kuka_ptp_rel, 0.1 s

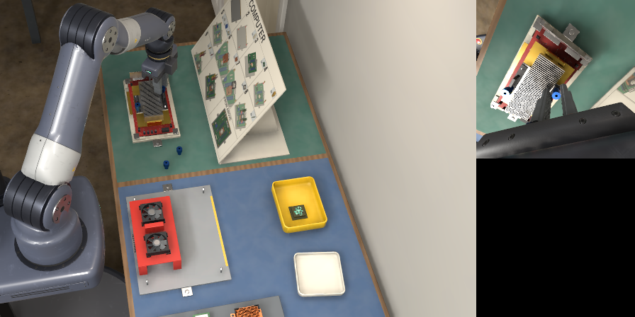R joints -53 49 72 0 59 -89, 376 425 878, 0 0 -100, 61 79 0, 20. Torso joints 484. Base. Camera 236 -845 2269, 17 57 -80, 98 -21 6

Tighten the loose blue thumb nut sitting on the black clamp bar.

PTP_REL {A1 0.01, A2 0.08, A3 -0.17, A4 0.06, A5 0.14, A6 9.95}
GRIP(10.7)
